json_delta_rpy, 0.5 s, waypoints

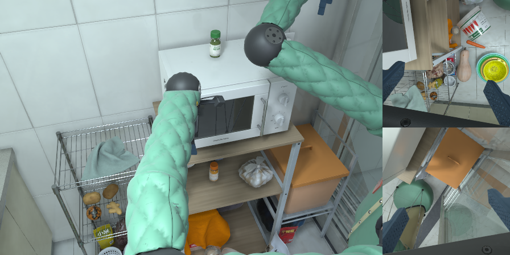R 498 -575 1403, 0 0 -100, 0 -100 0, 110. L 671 95 1220, 5 -31 -95, -43 85 -30, 110. Camera 287 724 1883, 40 -64 -66, -86 -51 -3

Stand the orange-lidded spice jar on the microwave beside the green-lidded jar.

{"right": {"position": {"x": 0.0, "y": 0.0, "z": 0.2}, "rotation": {"roll": 0.0, "pitch": -0.1, "yaw": 0.0}}, "left": {"position": {"x": -30.7, "y": -34.3, "z": -189.4}, "rotation": {"roll": -17.2, "pitch": 9.4, "yaw": 23.1}}}
